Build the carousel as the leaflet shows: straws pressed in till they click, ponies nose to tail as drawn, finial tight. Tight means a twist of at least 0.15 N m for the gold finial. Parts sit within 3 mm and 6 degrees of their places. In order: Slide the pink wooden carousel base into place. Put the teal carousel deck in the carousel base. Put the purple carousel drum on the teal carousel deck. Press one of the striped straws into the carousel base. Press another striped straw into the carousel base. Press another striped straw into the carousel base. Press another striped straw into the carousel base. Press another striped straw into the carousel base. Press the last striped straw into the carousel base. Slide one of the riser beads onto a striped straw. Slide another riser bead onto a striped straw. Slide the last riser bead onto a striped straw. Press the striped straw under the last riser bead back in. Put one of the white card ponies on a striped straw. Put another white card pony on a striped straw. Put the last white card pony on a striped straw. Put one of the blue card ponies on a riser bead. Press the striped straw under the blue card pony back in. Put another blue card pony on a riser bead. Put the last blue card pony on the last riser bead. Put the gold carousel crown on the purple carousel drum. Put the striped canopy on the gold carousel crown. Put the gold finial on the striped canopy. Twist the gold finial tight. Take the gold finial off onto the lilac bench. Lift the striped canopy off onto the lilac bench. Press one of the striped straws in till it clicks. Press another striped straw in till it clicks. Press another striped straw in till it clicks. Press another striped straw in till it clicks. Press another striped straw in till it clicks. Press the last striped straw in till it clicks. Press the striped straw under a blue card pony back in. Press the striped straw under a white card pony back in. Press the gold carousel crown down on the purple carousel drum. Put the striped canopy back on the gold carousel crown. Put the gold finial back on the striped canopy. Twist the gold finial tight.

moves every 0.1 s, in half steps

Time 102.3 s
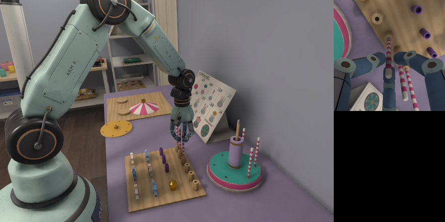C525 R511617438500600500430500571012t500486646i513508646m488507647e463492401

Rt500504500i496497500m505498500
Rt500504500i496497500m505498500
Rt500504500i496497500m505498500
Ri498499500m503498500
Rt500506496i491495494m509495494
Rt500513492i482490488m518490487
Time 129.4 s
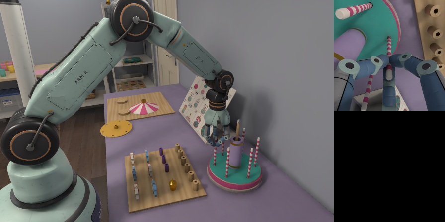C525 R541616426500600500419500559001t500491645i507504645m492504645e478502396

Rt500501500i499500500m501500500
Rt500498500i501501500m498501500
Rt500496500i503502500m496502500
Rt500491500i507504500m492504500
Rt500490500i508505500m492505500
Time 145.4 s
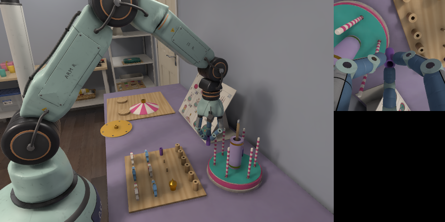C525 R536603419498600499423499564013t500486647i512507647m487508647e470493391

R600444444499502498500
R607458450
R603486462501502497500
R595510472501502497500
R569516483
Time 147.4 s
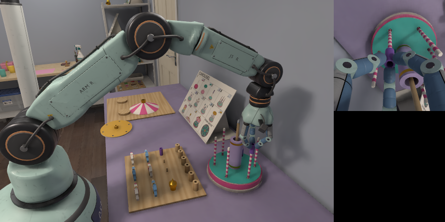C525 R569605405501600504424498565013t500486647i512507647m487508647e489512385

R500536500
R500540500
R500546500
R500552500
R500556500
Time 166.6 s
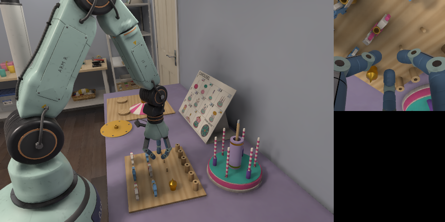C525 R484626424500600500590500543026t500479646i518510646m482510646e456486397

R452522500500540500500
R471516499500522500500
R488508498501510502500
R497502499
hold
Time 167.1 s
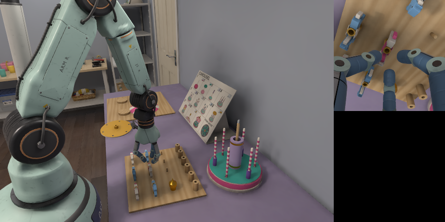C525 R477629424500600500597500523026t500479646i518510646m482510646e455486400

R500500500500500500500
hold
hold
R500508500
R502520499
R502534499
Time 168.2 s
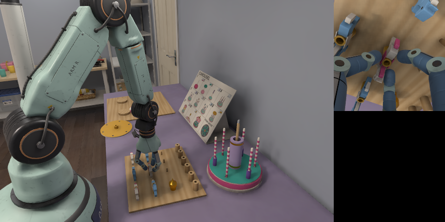C525 R477639424500600500597500523026t500479646i518510646m482510646e462493405

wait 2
Rt500505500i496498500m504498500
hold
Rt500505500i496498500m504498500
Rt500499500i496497500m500499500
Rt500501500i499499500m500499500
Rt500502499i499499499m501499499
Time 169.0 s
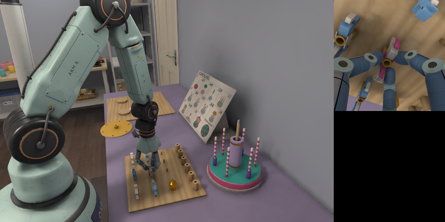C525 R477639424500600500597500523019t500482647i514508647m485509647e462493405

R500492500
R500478500i500499499
R503468501500498500500
R510464503500494500500m500498500
R526466500500486500500
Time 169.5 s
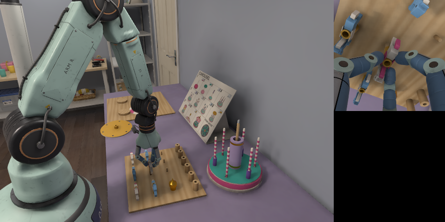C525 R478633424500600500597500525018t500483647i515509646m486509646e458489402

R550468497500474500500
R575462489500456500500
R592450477499440503500
R600440470499430503500
R602436469500422500500
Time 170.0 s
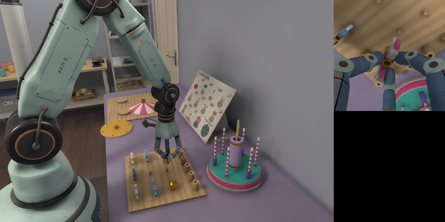C525 R498621420499600500577501564018t500483647i515509646m485509647e459486393

R599434468500418500500
R594434470500418500500
R593436473499418498500
R592438476499416498500
R590440478500416500500
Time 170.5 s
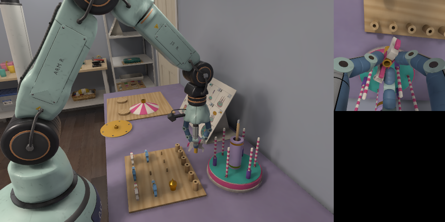C525 R524603412499600500511500599018t500483647i515509646m485509647e462486386

R589442481500416500500
R590446487500418500500
R597446493502418499500
R600452502502420499500
R605460513499420498500
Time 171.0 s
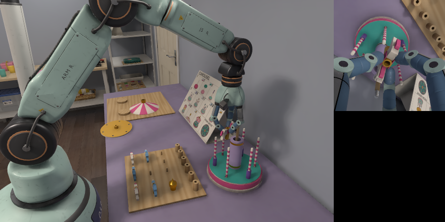C525 R547589409499600500445499583018t500483647i515509646m485508647e473494386

R607478530499420498500
R609502546501420497500
R594526550501430497500
R575544545501442497500
R550546532501458497500
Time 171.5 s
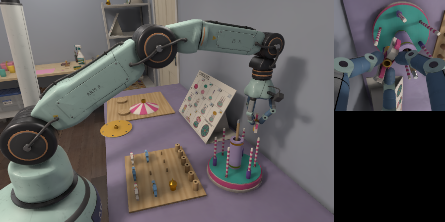C525 R575590419499600499403500524018t500483647i514509646m485508647e493521393

R530536516501474497500
R516522507502486499500
hold
hold
hold
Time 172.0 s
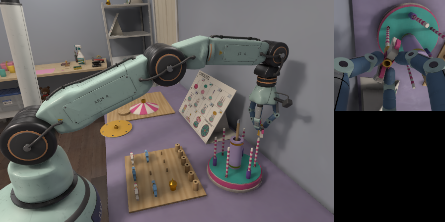C525 R580595421500600500401500511018t500483647i514509646m485508647e497531394

R500500500499500498500
hold
hold
R500502500502500499500
R500506500503500497500
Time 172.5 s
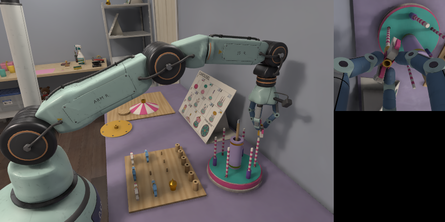C525 R580595421501600500401501511018t500483647i514509646m485508647e497529394

R500508500503500497500
R500510500503500497500
R500516500
R500522500
R500528500
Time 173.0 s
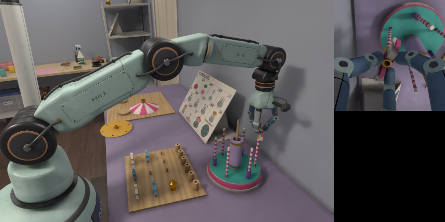C525 R580598422503600502401503511018t500483647i514509646m485508647e496527394

R500532500
R500534500
R500534500
R500536500
R500540500
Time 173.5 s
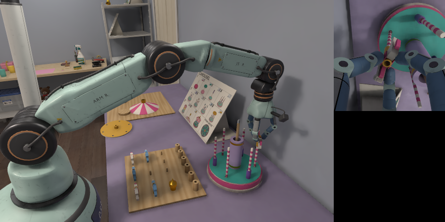C525 R580608422503600502401503511018t500483647i514509646m485508647e497529394

R500548500
R500554500
R502556499
R500554500
R500550500
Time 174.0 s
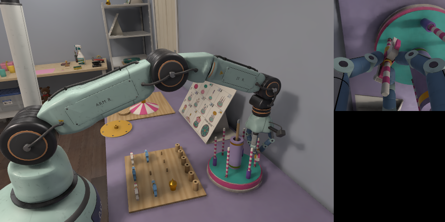C525 R580623422503600502401502511018t500483647i514509646m485508647e499535395

R500546500
R500534500
R500522500
R500510500
hold
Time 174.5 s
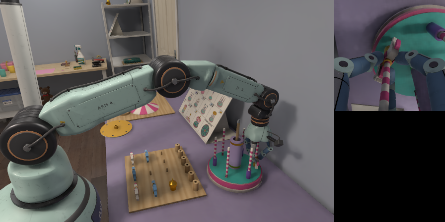C525 R580631422503600502401502511018t500483647i514509646m485508647e500539395

R500500500
hold
Ri500499500m501499500
Rt500501500m500499500
Rt500499500i501501500m499501500
Rt500497500i503502500m497502500
Rt500497500
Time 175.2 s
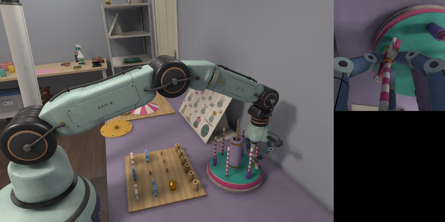C525 R580631422503600502401503511021t500481647i515510646m485509647e500539395

hold
hold
Ri501500500m499500500
R500498500
R500484500
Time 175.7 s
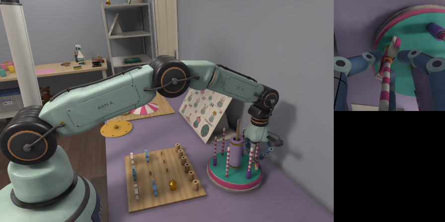C525 R580630422503600502401503511026t500479647i518511646m482510647e500539395

R500468500
R500444500
R500424500
R500410500
R497408499501502502500
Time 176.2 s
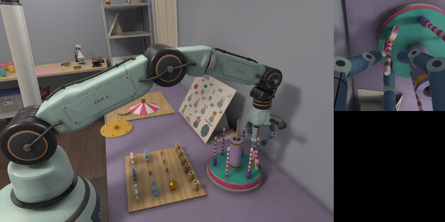C525 R580612422503600502401503511026t500479647i518511647m482510647e497531394

R497408499501510502500
R490404497499522503500
R468398496499540503500
R441398494500554504500
R407420499500562504500
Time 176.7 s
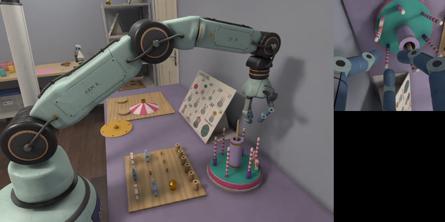C525 R570586420502600502410501543026t500479647i518511647m482510647e490515392

R384454506498568505500
R371486518497572503500
R370510525497576503500
R371528529500578504500
R373540532499580503500
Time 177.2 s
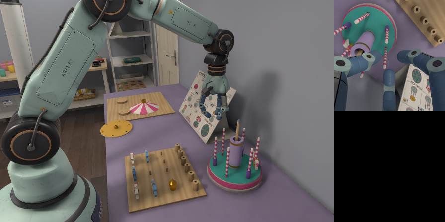C525 R536586426500600500459500591026t500479647i518511647m482510647e466490391

R375548533497580503500
R378554535497582503500
R382558535499584503500
R382560535500584500500
R382560533500582500500
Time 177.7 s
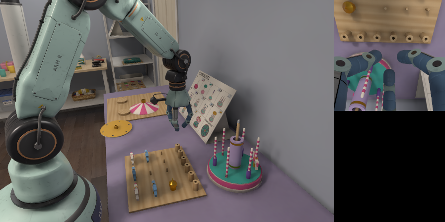C525 R503601435500600499533501594026t500479647i518511647m482510647e453483393

R383562530498580501500
R385564530500578500500
R388564528500574500500
R387564525500570500500
R387564520502566499500
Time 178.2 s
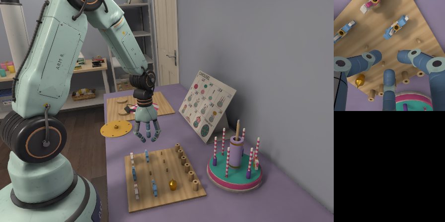C525 R472618442500600499586501551026t500479647i518511647m482510647e447483401

R400560515502556499500
R419552509503544501500
R445538507503530501500
R467524505502516499500
R484512502500508500500
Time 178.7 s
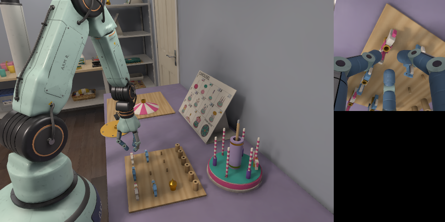C525 R455629444501600500597499524026t500479647i518511647m482510647e444487411

hold
hold
R502500499
hold
hold
